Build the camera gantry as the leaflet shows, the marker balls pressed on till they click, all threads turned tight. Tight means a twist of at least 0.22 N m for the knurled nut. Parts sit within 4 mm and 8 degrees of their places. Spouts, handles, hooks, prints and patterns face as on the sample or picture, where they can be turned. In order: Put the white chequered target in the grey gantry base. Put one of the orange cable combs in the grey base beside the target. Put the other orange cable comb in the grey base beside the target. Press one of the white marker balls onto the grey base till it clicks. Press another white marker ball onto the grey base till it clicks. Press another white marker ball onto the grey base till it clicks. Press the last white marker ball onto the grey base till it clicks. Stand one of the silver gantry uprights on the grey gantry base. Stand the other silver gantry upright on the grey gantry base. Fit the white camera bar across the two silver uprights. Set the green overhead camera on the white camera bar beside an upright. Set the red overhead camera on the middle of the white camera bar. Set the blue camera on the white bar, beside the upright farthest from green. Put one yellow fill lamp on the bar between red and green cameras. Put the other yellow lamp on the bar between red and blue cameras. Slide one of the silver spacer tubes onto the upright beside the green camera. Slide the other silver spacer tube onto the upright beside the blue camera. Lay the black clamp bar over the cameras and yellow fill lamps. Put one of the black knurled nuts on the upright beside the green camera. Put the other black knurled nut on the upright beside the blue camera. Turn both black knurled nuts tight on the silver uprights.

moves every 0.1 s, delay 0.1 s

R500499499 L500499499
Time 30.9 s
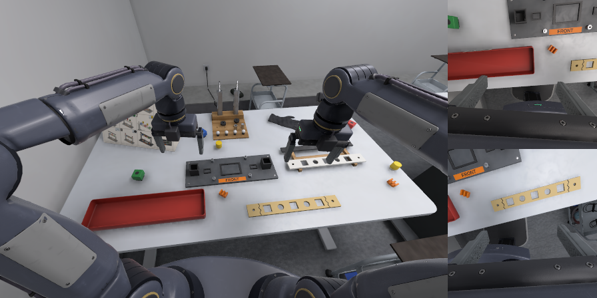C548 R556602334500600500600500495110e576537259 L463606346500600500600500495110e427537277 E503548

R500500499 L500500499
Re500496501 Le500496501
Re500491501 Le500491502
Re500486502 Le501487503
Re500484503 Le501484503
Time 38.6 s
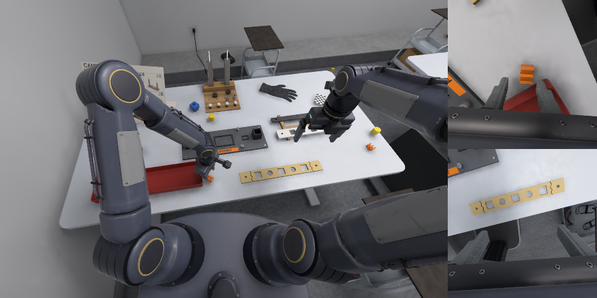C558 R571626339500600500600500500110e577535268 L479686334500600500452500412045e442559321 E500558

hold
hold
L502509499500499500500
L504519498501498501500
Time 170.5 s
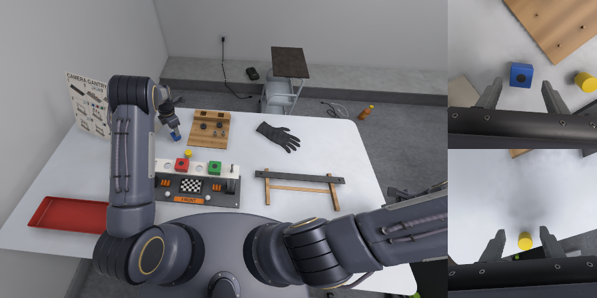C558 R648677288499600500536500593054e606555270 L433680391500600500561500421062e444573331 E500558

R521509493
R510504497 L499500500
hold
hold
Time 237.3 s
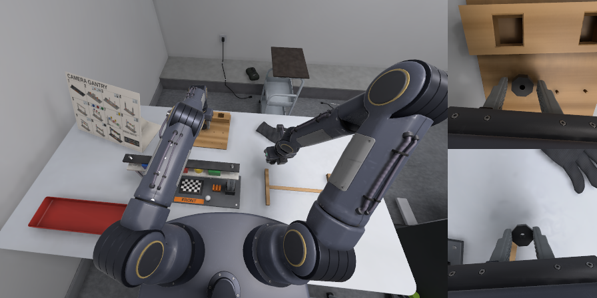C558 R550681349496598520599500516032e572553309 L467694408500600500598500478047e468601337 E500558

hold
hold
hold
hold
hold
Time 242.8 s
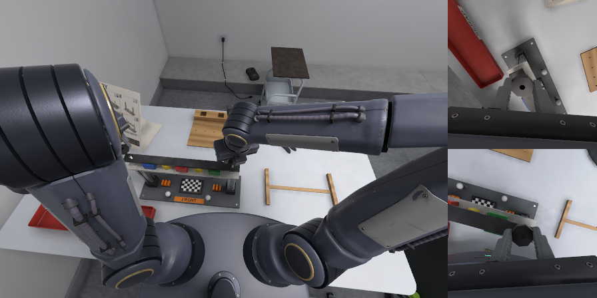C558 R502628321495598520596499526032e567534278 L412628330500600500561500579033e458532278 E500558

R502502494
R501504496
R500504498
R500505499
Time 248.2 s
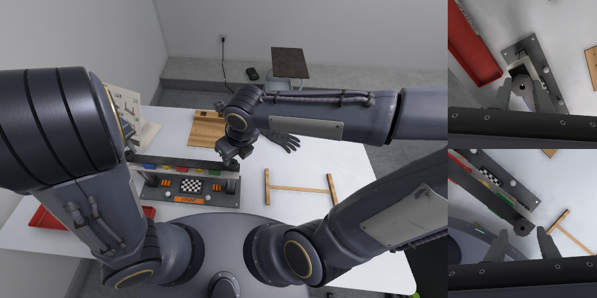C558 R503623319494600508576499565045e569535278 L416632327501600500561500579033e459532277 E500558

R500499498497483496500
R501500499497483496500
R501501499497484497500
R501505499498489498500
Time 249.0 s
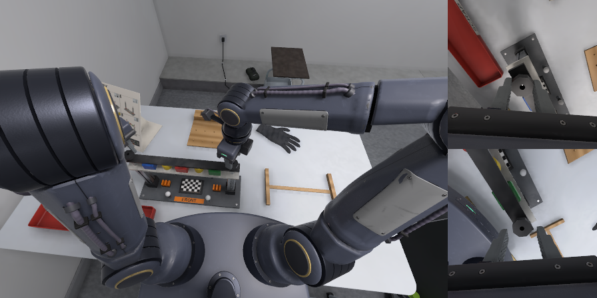C558 R503626319500600500550500587045e567536285 L416632327501600500561500579033e459532277 E500558

hold
R499507499
R499514499
R500516498
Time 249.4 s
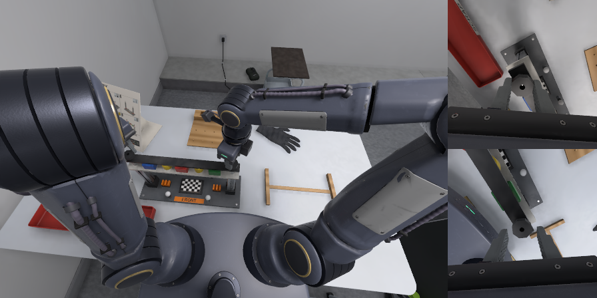C558 R503628319500600500549500587045e567536286 L416632327500600500561500579033e459532277 E500558

R500514498
R500508499
hold
hold
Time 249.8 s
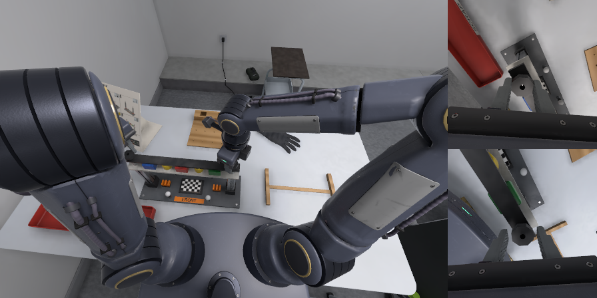C558 R503633319500600500549500587045e565537289 L416632327501600500561500579033e459532277 E500558

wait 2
L500500499500500501513
R500500499
hold
R500499499500498500500 L500500499500498500500
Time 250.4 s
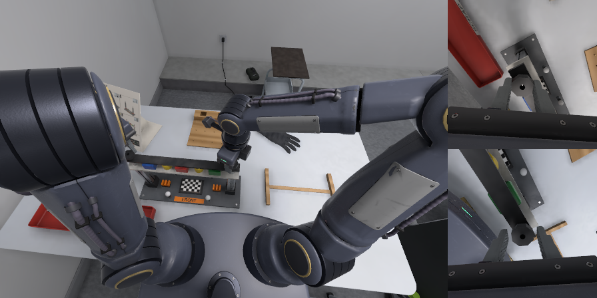C558 R503633319500600500549500587045e565537289 L416632327500600500561500579033e459532277 E500558

R500499499500488500500 L500499499500488500500
R501499499500475500500 L500499499500475500500
R501499499500462500500 L500499499500462501500
R500499499500454500500 L500500499500454500500
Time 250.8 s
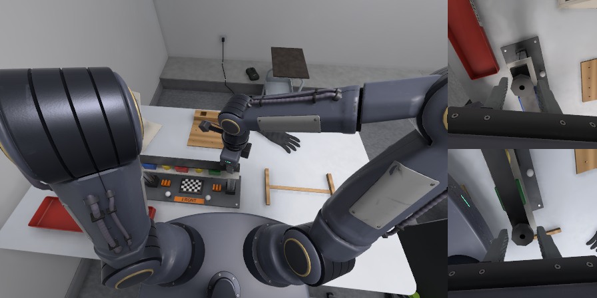C558 R503632319500600500524500597045e566538290 L416632327500600500538500593046e463534279 E500558

R500500499500451500500e508507511 L501500499500451500500
R500500499501449500500 L500499499500450500500
R500500499500450500500 L500499499500450500500
R500499498500449500500 L500499498500449500500
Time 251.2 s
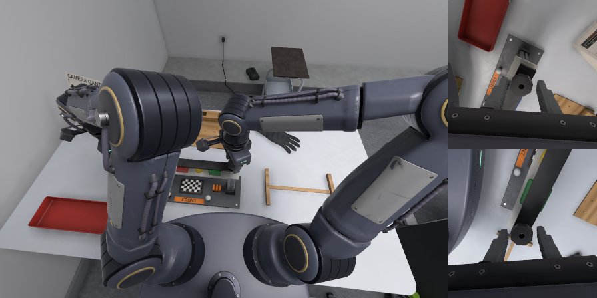C558 R503632319500600500452500588045e569540293 L416632327500600500465500594046e475541288 E500558

R500499499500449500500 L500500499500450500500
R500500499500449500500 L500500499500449500500
R500500499500449500500 L500500499500449500500e519527523
R500499499500451500500e509513514 L500499499500452500500
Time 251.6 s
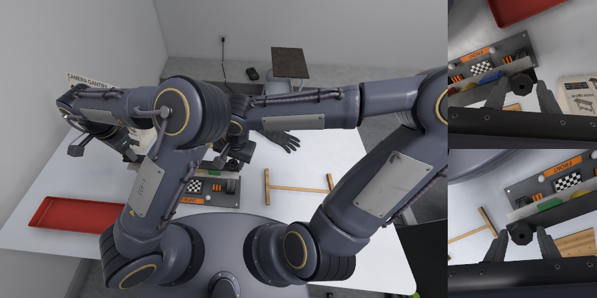C558 R503633319500600500405500530045e572544298 L416632327500600500409500542046e484550298 E500558

R500499499500459500500 L500499499500459500500
R500500499500468500500 L500500499500468500500e503505504
R500500499500482500500 L500500498500482500500
hold
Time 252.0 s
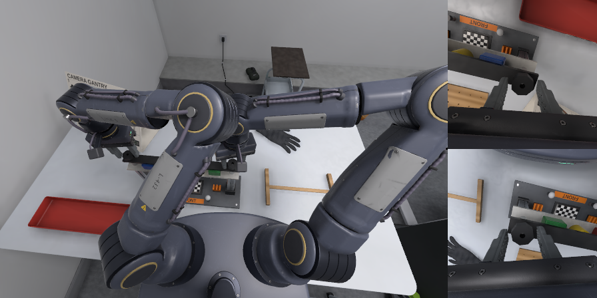C558 R503632319500600500403500475045e575548303 L416632327500600500401500489046e489558304 E500558

hold
R500500499500500500474 L500499500500501500474
hold
hold
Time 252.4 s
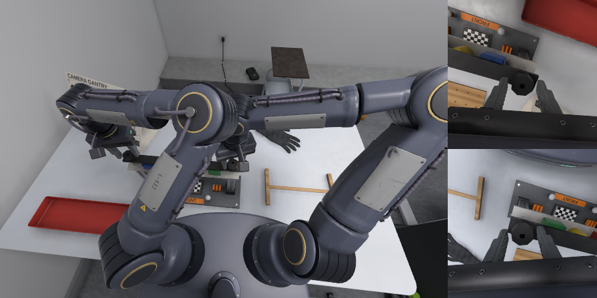C558 R503632319500600500404500472045e575549303 L416632327500600500401500487046e489558304 E500558

hold
R500499499
hold
R500499499501501500500
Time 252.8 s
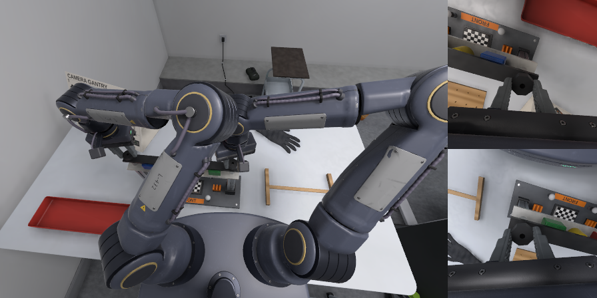C558 R503632319500600500404500472032e575549303 L416632327500600500401500487033e488558304 E500558

R500499499501506500500 L500500499501505500500
R500500499500513500500 L500501499501512500500
R500500499500521500500 L500501499500522500500
R499500499500527500500 L499501499500529500500
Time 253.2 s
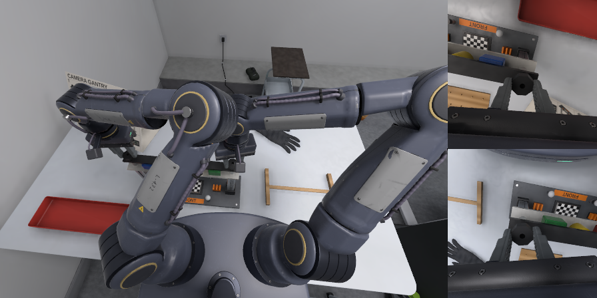C558 R503633319500600500401500486032e575548303 L416632327500600500400500499033e488556303 E500558

R499500499500538500500 L499501499500540500500
R500500499501547500500 L500501499500550500500
R500500499501550500500 L500501498500554500500
R500500499500552500500 L499501498501555500500
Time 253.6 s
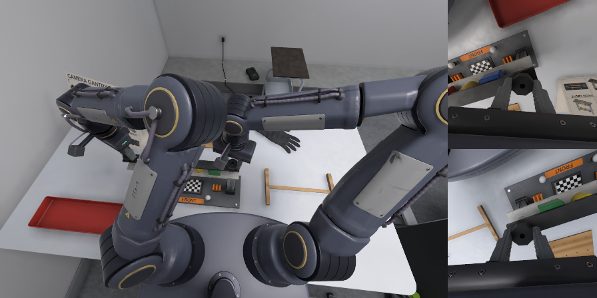C558 R503633319500600500410500544032e572544298 L416632327500600500419500559033e482548296 E500558

R500500499500552500500 L499501499500555500500
R500500499500551500500 L499501499500555500500
R499500499500551500500 L499501499500555500500
R499500499500551499500e494495494 L499501499500555500500
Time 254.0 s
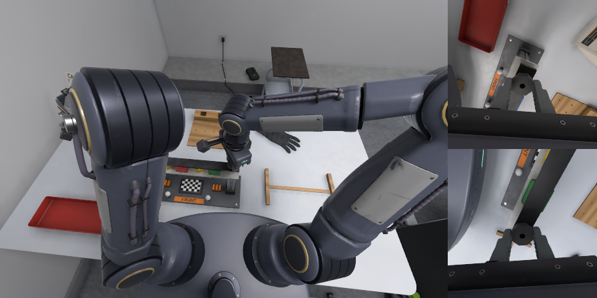C558 R503633319500600500468500595032e568540293 L416632327500600500488500599033e471538285 E500558

R500500499500551500500 L500501499500553500500
R500500499500551500500 L500501499500554500500
R500500499500552500500 L500501499500556500500
R499500499500552500500 L499501499500555500500
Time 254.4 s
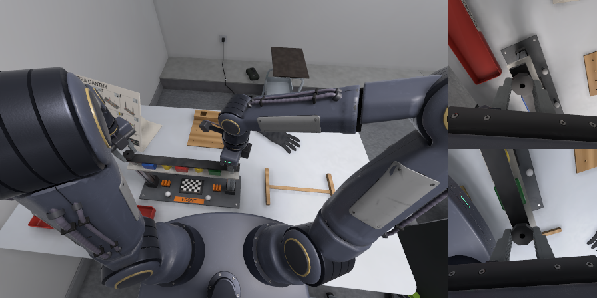C558 R503633319500600500542500591032e566538290 L416632327500600500564500577033e456531275 E500558

R499500499500551500500 L499501499500554500500
R500499499500551500500 L500501499500555500500e462498484
R500499499500551500500 L500501499500554500500
R500499499500551500500 L500501499500554500500
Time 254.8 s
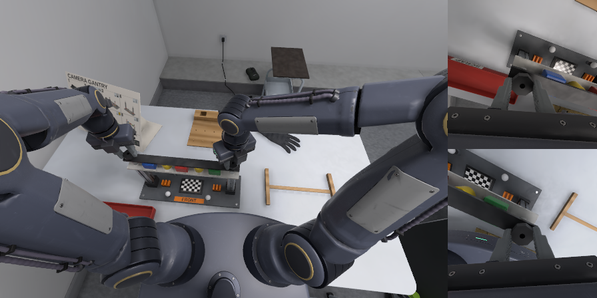C558 R503633319500600500593500536032e563536286 L416632327500600500600500507033e439530267 E500558

R500499499500552500500 L500501499500555500500
R500499499500552500500 L500500498500555500500e477504492
R500499499500552500500 L500500498501555500500
R500499499500551500500 L500500499500554500500
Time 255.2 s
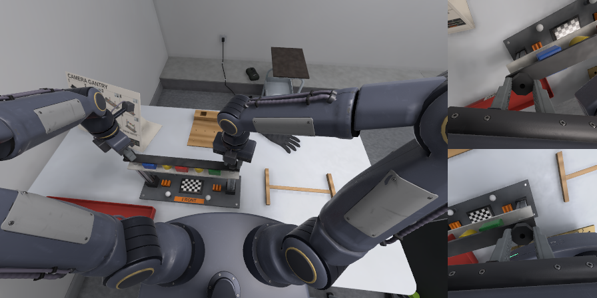C558 R503633319500600500592500461032e560534284 L416632327500600500574500432033e426531262 E500558

R500499499500552500500 L500500499500554500500
R500499499500551501500 L500500499500554500500
R500499499500552501500 L500500499500555500500
R500499499500550501500 L501500499500553500500
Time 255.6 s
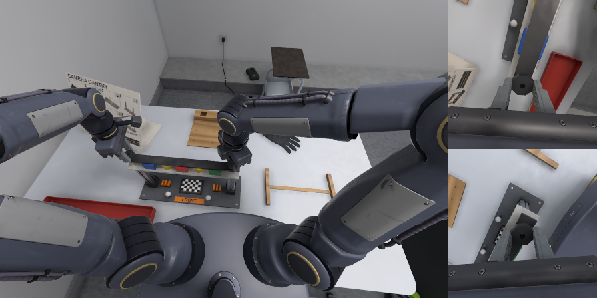C558 R503633319501600500538500408032e558533281 L416632327500600500501500400033e422532261 E500558

R500499499500543501500e499499498 L501500499500545500500
R500499499500533501500 L501500498500534500500
R500499499500518501500 L500500498500519500500
L500500499500507500500
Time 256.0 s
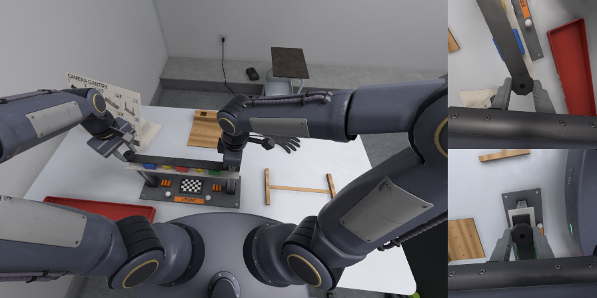C558 R503633319500600500482500402032e556533280 L416633327500600500445500416033e421533261 E500558

hold
R500499499500500501500
R500499499500500501513 L500500498500500500513
hold
R500500499 L501501499
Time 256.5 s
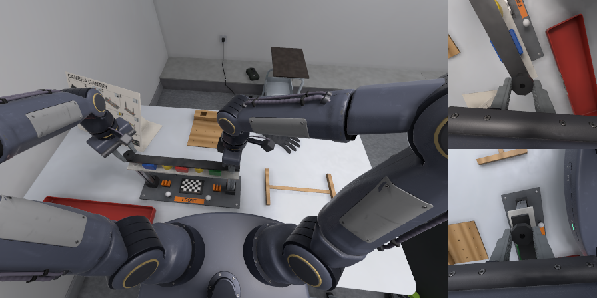C558 R503633319501600500480500402032e556533280 L416633327500600500443500418033e421533261 E500558

hold
R500499499500498501500 L500500499500498500500
R501499498500488500500 L500498499500489500500
R501499498500475500500 L500498499500478500500
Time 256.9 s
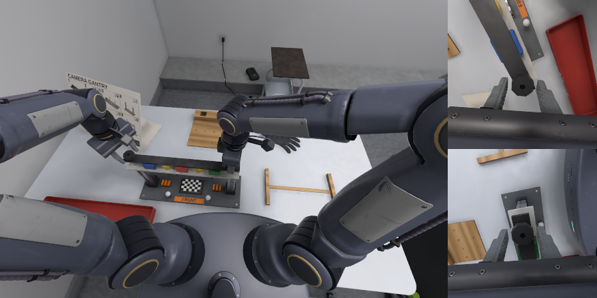C558 R503633319500600500481500402045e556533280 L416633327500600500443500418046e421533261 E500558

R501500499500462500500 L501499499500467500500
R500500499500453500500 L501499499500460501500e504499500
R500499499500449500500 L501499499500457501500
R501499499500449500500 L501499499500456500500
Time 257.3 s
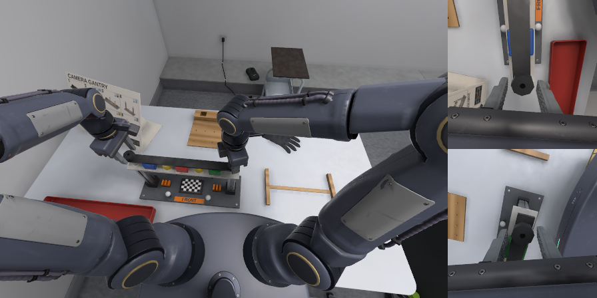C558 R503633319500600500533500406045e558533282 L416633327500600500486500401046e422532261 E500558

R501500499500448500500 L500500498500455500500
R501500498500447500500 L501499498500455500500e506498501
R501499498500448500500 L501499499500456500500
R501499499500448500500 L501499499500456500500
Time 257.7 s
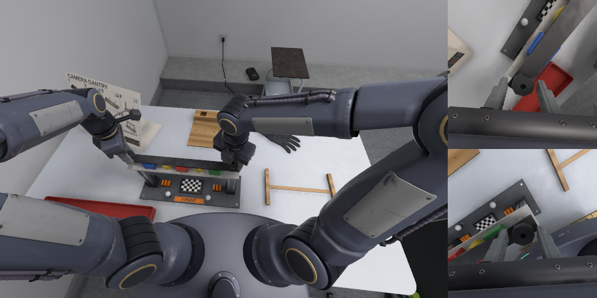C558 R503633319500600500590500456045e560534284 L416633327500600500550500413046e424532261 E500558

R500500499500449500500 L500500499500456500500e510498503
R500500499500449500500 L500499499500456500500
R501500499500448500500 L501499499500455500500e520497506
R501499499500448500500 L501499499500456500500
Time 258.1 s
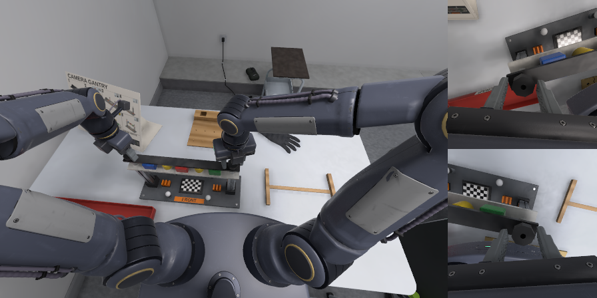C558 R503633319500600500595500531045e563536286 L416633327500600500593500462046e428531263 E500558

R501499498500449500500 L501499498500457501500
R500499499500448500500e508505510 L500499498500456501500
R500500499500448500500 L500499499500456500500
R500500499500449500500 L500500500500456500500
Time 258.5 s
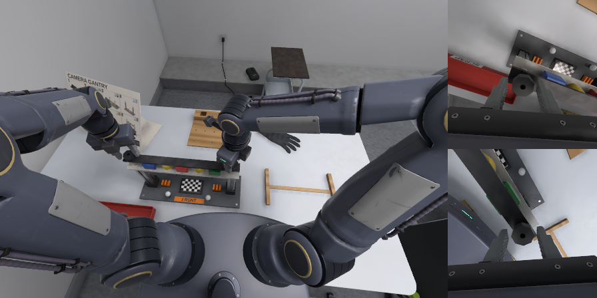C558 R503633319500600500545500589045e566537289 L416633327500600500596500528046e440530267 E500558

R500500499500449500500 L500500499500456500500
R501500499500448500500 L501499498500456500500e533505516
R501499499500447500500 L501499498500456500500
R501499499500448500500 L500499499501456500500
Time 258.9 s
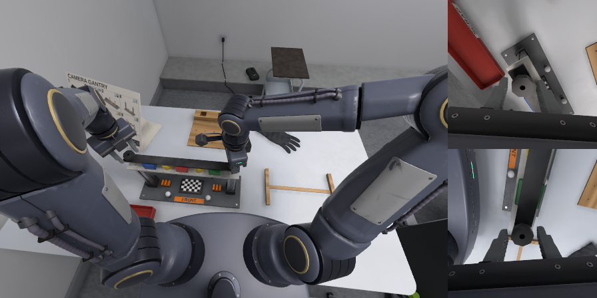C558 R503633319500600500471500596045e568540293 L416633327500600500558500581046e453531274 E500558

R500500499500449500500 L500500499501456500500
R499500499501448500500 L500500499500456500500
R500499499500449500500e509511513 L500500499500457500500
R500499499500448500500 L500499499500456500500
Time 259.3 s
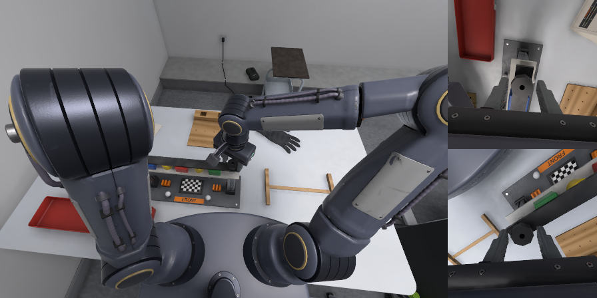C558 R503633319500600500412500547045e571543297 L416633327500600500496500600046e466535281 E500558

R500500499500449500500 L501499499500456500500
R500500498500451500500 L500499499500458500500
R500500498500457500500 L500500499500464500500
R500500499500467500500 L500500499500473500500
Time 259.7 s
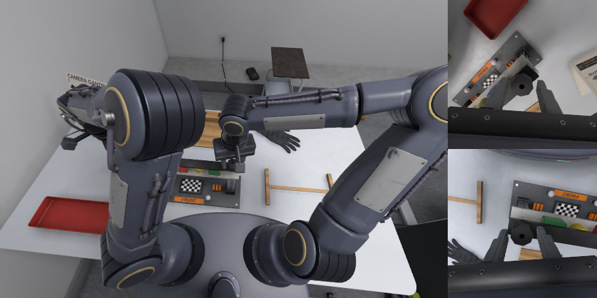C558 R503633319500600500404500473045e575548303 L416633327500600500435500576046e477542290 E500558

R500499499500482500500 L499499499500485500500
hold
hold
R500500499500500500474 L500500499501500500474
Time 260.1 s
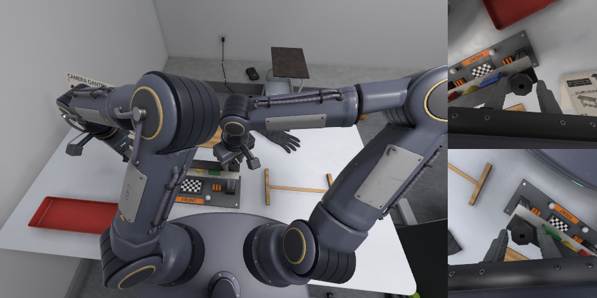C558 R503633319500600500417500444045e576551305 L415632327500600500418500557046e480545293 E500558

hold
hold
hold
hold
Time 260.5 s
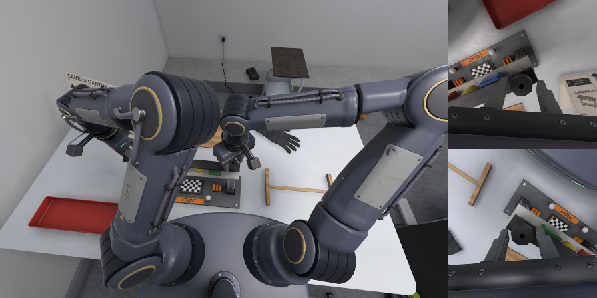C558 R503633319500600500417500444036e576551306 L416633327500600500418500557046e480545293 E500558

hold
R500499499500501500500 L500499499500501500500
R500500499500506500500 L500500499500506500500
R500500499500513500500e499499499 L500500499500513500500
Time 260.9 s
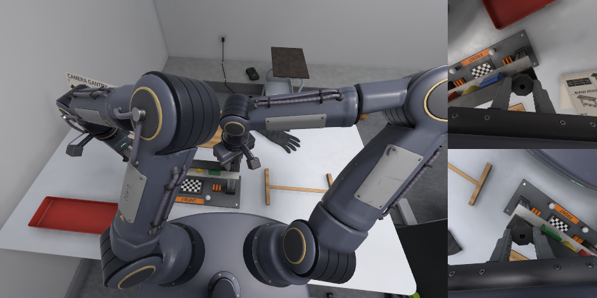C558 R503633319500600500417500445032e576551305 L416633327500600500418500557033e480545293 E500558

R500500499500521500500 L500500498500520500500
R500500499500528500500 L500500499500527500500
R499500499500538500500 L500500499499536500500e483487488
R499500499500548500500 L500500499499545500500
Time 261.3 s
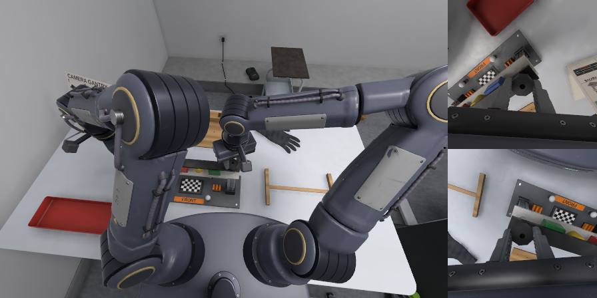C558 R503633319500600500404500472032e575549303 L416633327500600500438499578033e476541289 E500558

R500500499500552500500 L499500498500549500500
R500500499500552500500 L499500498500549500500
R500500499500552500500 L500500499499549500500
R500500499500552500500 L500500499499549500500
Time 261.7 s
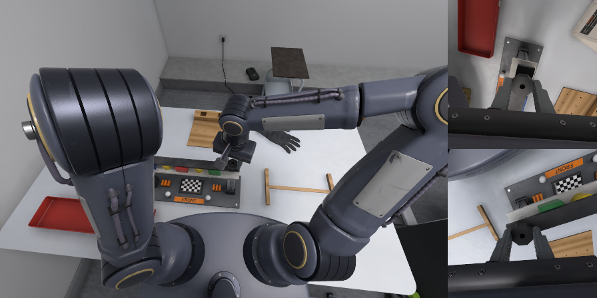C558 R503633319500600500410500544032e571544298 L416633327500600501503499600033e465534280 E500558

R499500499500552500500 L499500499500548500500
R499500499500553500500 L499500499500549500500
R500500499500552500500 L500500499500549500500
R500500499500552500500e495496493 L500500499500548501500
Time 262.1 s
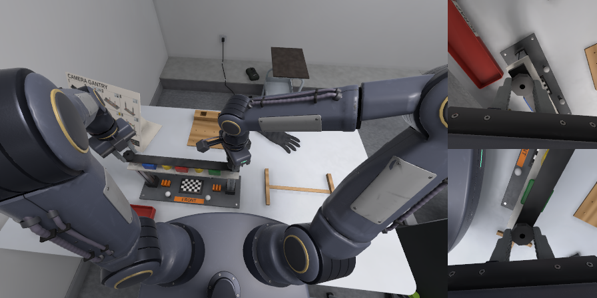C558 R503633319500600500468500595032e568540293 L416633327501600500570499572033e450530272 E500558

R500500499500553500500 L500500499500549501500
R500500499500552500500 L500500499500549500500e469501488
R500500499500553500500 L499500499500549500500
R500500499500552500500 L500500499500549500500
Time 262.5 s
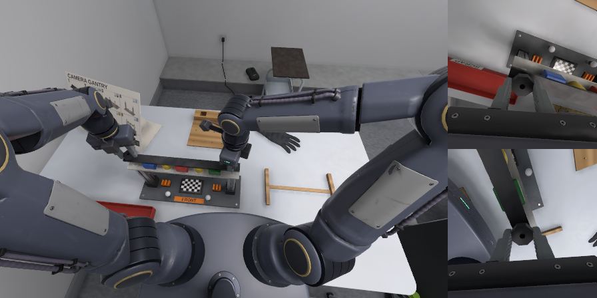C558 R503633319500600500544500590032e565537290 L416633327501600500600499506033e435530266 E500558

R500500499500553500500 L500500499500550501500
R500500499500553500500 L500500499501549501500
R500500499500552500500 L500500499501549500500
R500500499500553500500 L500500499500550500500
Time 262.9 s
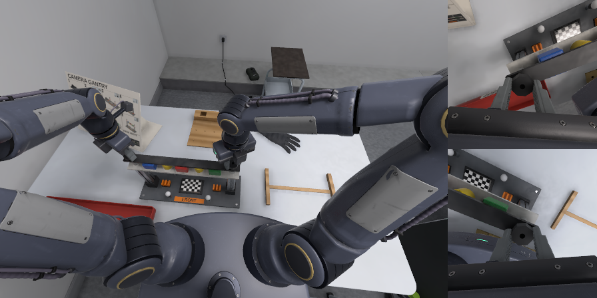C558 R503633319500600500595500532032e562536286 L416633327500600500578500438033e425532262 E500558

R500500499500553500500 L500500500500549500500
R500500499500552500500 L500500499501549500500
R500500499500552500500 L500500499501550500500
R500500499501553500500 L500500499501550500500
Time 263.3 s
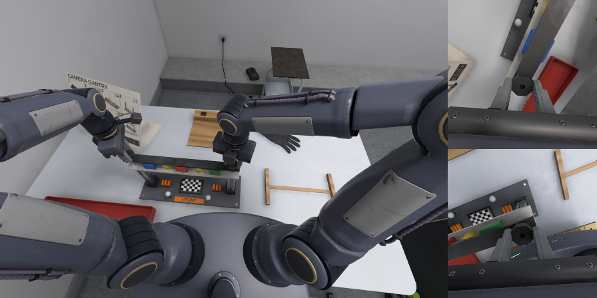C558 R503633319500600500590500456032e560534284 L416633327500600500516500401033e422532261 E500558

R500500499500552500500 L501500499500548500500
R500500499500553500500 L501500499500550500500
R500500499501552500500e498499496 L500500499501550500500
R500499499501550500500 L500500499501547500500e501500499
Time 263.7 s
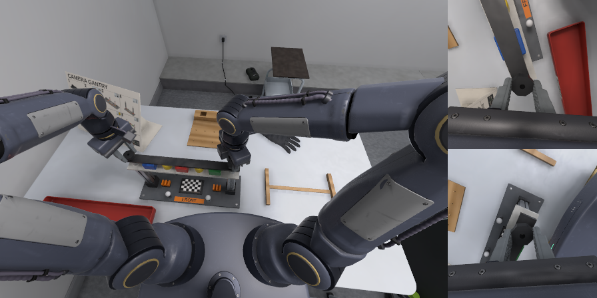C558 R503633319500600500531500405032e557533281 L416633327500600500444500417033e421533261 E500558

R501499499500543501500 L500500499500540500500
R500499499500533501500 L501500499500531500500
R500499499500518500500 L500499499500517500500
hold
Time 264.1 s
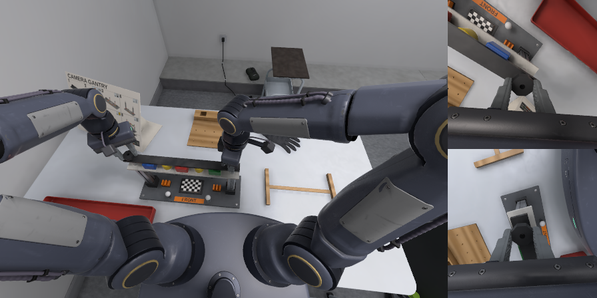C558 R503633319500600500469500405032e556532280 L416633327500600500407500463033e421533261 E500558

hold
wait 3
R501499498
hold
hold
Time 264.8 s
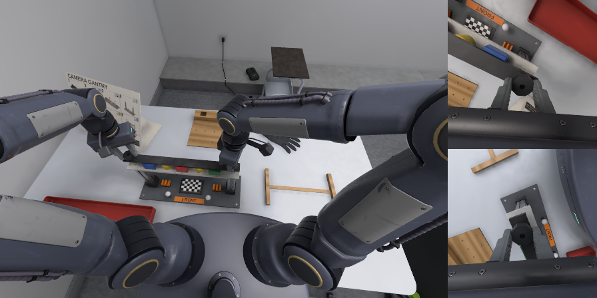C558 R503633319500600500464500407032e556532279 L416633327500600500405500468033e421533261 E500558

hold
R501499499500501500513 L501500499500500500513
R501500499
R501499499500500500500
R500499499500498500500 L500500499500498500500
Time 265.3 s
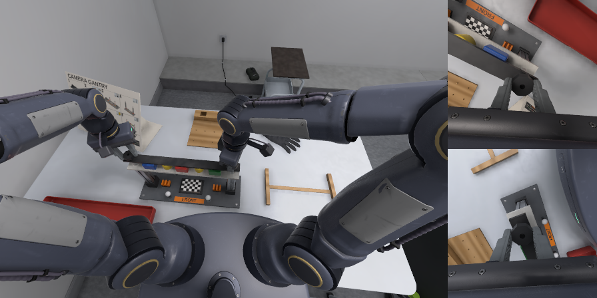C558 R503633319500600500463500407032e556532279 L416633327500600500405500468033e421533261 E500558

R500499499500487500500 L500499499500487500500
R501499499500475500500 L501499499500475500500
R501500499500463500500 L501499498501463500500
R501500499500453500500 L501499498501454500500
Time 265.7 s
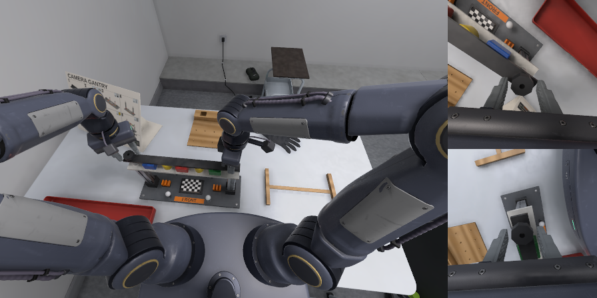C558 R503633319500600500482500402045e557533280 L416633327500600500413500450046e422533261 E500558

R501500498500449500500 L500499499500449500500
R501499498500448500500 L501499499500448500500
R501499499500448500500 L501499499500448500500
R500499499500449500500 L500499499500449500500e506498502
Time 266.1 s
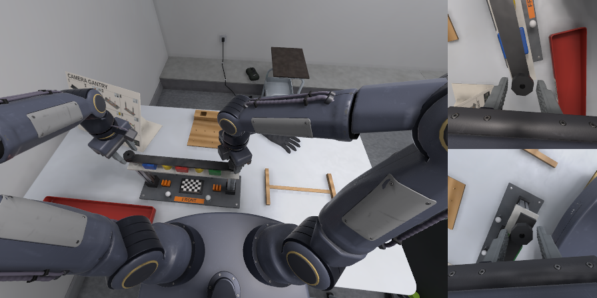C558 R503633319500600500553500415045e559533282 L416633327500600500469500405046e421533261 E500558

R500500499500449500500 L500499499500449500500
R501500499500448500500 L501499499500448500500
R501500499500448500500 L501500498500448500500
R500499499500449500500 L501499499500449500500e510498503
